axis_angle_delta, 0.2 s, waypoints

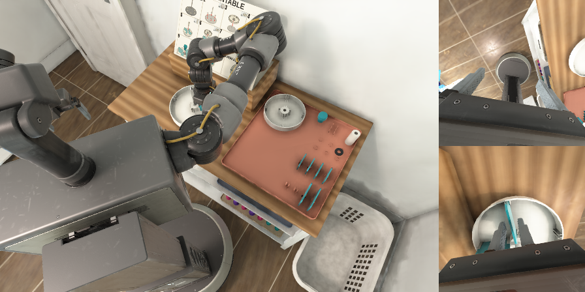R 410 -358 85, 0 0 -100, -68 73 0, 26. L 371 110 312, 0 0 -100, 0 -100 0, 110. Base. Camera -242 -226 1003, 44 -11 -89, -35 -93 -6

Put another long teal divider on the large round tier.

left position: 0.0 0.0 0.0
base: 0.0 0.0 0.0
